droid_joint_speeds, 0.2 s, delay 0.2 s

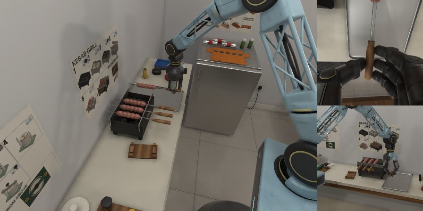R joints 34 39 6 98 -16 42 58, 659 -372 978, -2 -12 -99, 26 -96 11, 12, tips 0 -19 175, 30 16 178, 0 16 178, -30 15 177. Torso joints 555. Base. Camera 350 505 1658, 31 -68 -66, -89 -45 4

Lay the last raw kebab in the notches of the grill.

[-0.23, -0.30, 0.01, 0.31, 0.03, -0.01, 0.19, 1.00, 0.000, 0.000, 0.000, 0.000, 0.000, 0.000, 0.000, 0.000, 0.000, 0.000, 0.000, 0.000, 0.000, 0.000, 0.000, 0.00]
